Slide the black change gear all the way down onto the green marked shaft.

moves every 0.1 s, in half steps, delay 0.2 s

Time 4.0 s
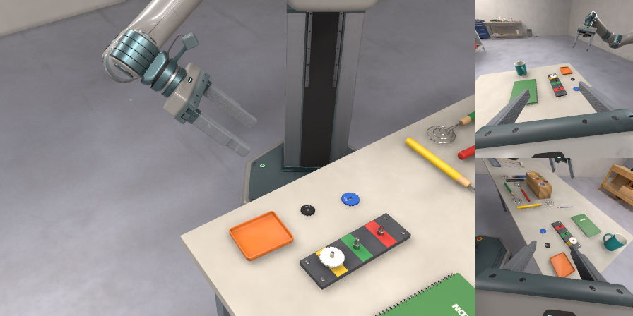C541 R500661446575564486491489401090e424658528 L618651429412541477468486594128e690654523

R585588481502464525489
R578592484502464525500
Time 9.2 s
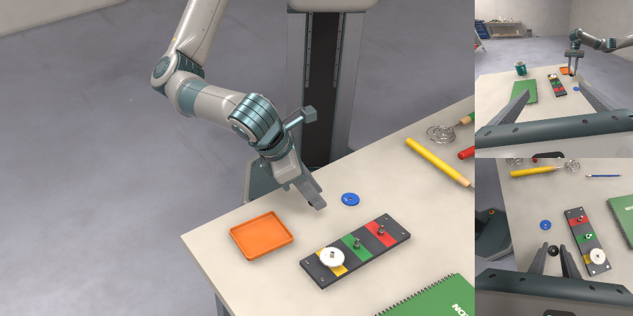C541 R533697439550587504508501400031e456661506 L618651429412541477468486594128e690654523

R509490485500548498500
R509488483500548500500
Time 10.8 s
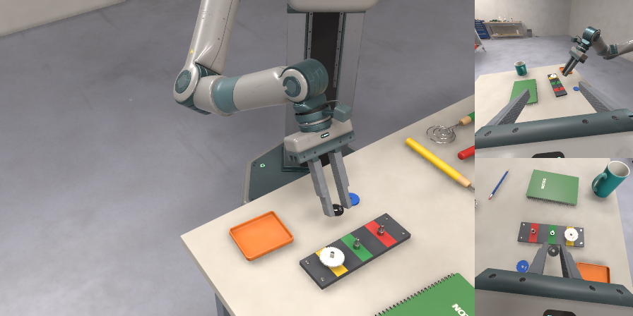C541 R540692426523587456411501455031e469670508 L618651429412541477468486594128e690654523

R509498483498548500500e517450462
R509498483500548498500e521448461
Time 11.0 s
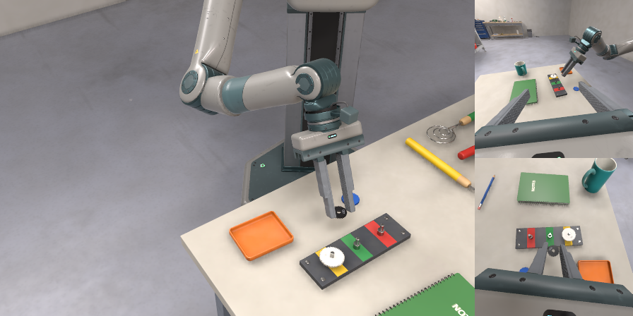C541 R542692424516587453405500468031e472669506 L618651429412541477468486594128e690654523

R507500483500548498500e527444460
R509500485500546500500e533444461
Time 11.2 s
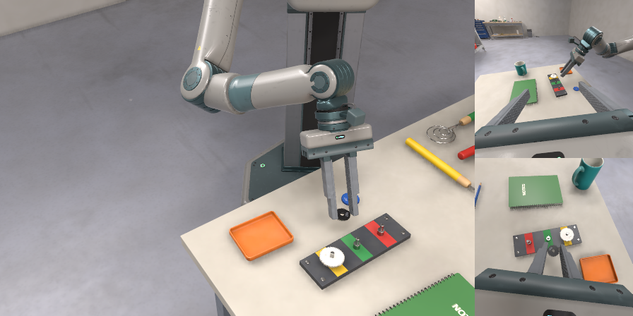C541 R543692422508586450401500483031e473665502 L618651429412541477468486594128e690654523

R508500487500546500500e539442462
R508502487500548500500e545442463
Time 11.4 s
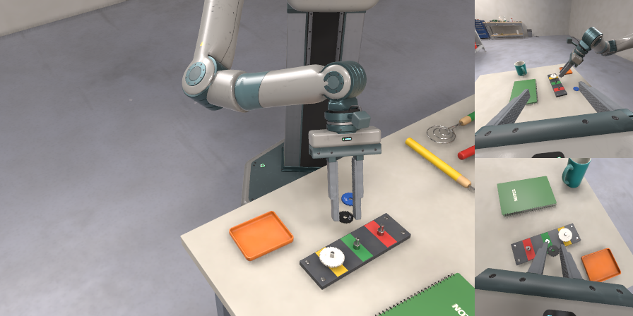C541 R544692420501587450400500498031e475660499 L618651429412541477468486594128e690654523

R506502487500548500500e549440466
R506504487500548500500e552440469
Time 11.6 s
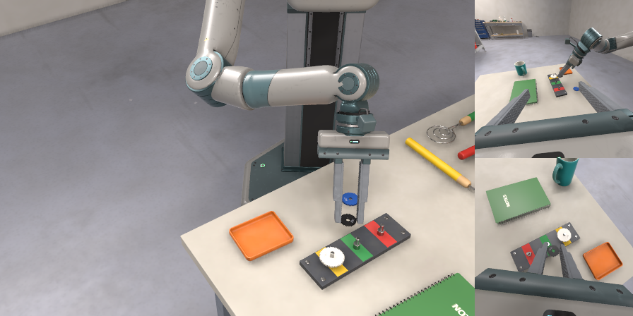C541 R545692419494587450401500512031e478655496 L618651429412541477468486594128e690654523

R506504489500548500500e556440471
R506504491500548500500e561442474
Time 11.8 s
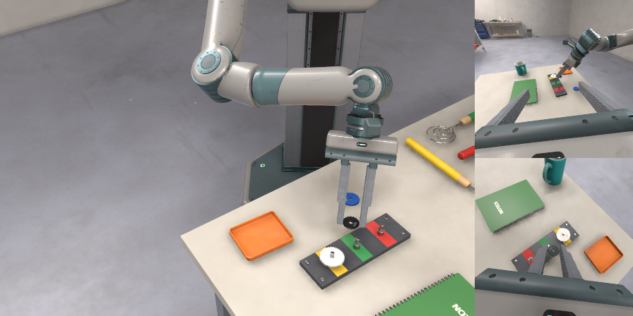C541 R545693418486587452404500527031e482650493 L618651429412541477468486594128e690654523

R506504491500546500500e565446479
R503506492500546498500e566452483
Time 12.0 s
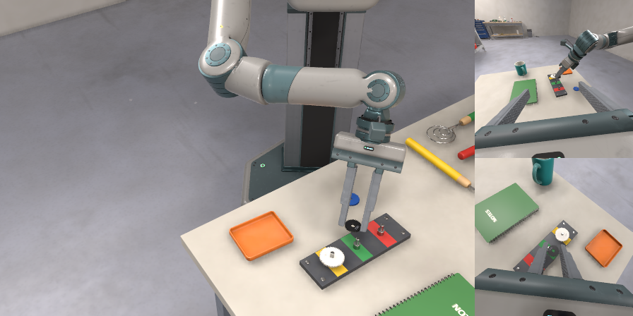C541 R546693416479587454409500541031e487644490 L618651429412541477468486594128e690654523

R503508494500544498500e567462490
R503510496498540500500e566468494
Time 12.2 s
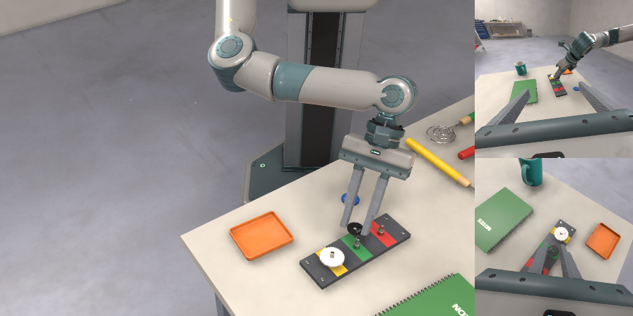C541 R547694415473587458416500554031e492639488 L618651429412541477468486594128e690654523

R502510498498534500500
R500508500498526500500
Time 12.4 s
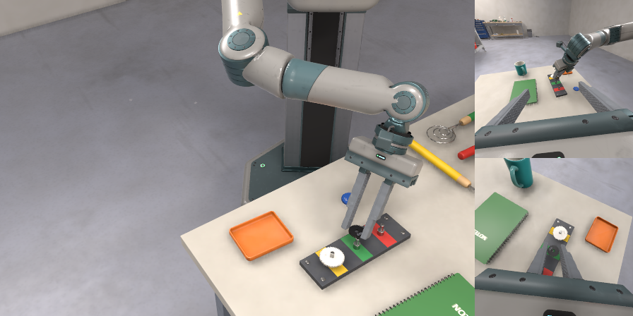C541 R547695415468587462424500565031e498636487 L618651429412541477468486594128e690654523

R498504502500518500500
R497502504500510500500
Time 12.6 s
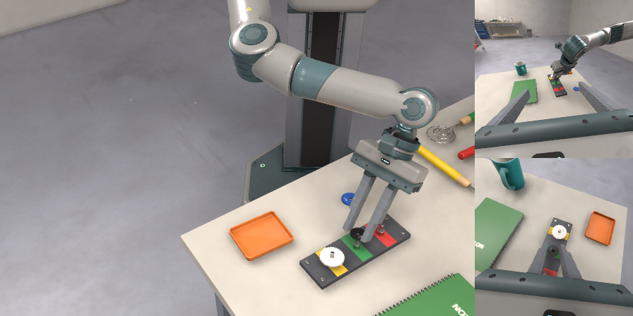C541 R548696414463587466432500573031e503633487 L618651429412541477468486594128e690654523

hold
hold
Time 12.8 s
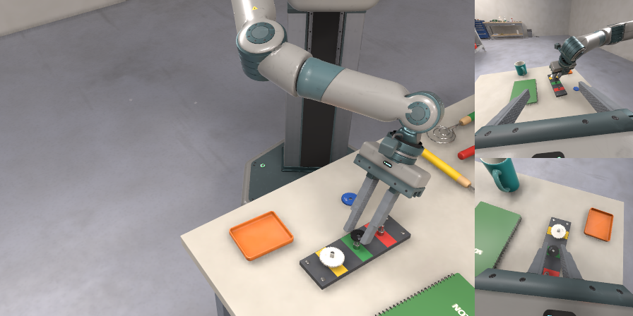C541 R548697414461587468437500578031e505633487 L618651429412541477468486594128e690654523

hold
R498498502
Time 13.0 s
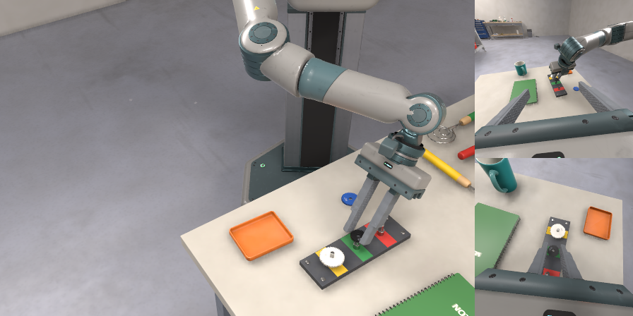C541 R548697414461587469438500579031e506633487 L618651429412541477468486594128e690654523

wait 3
R498498502
hold
R498500502500502500500
R498502502
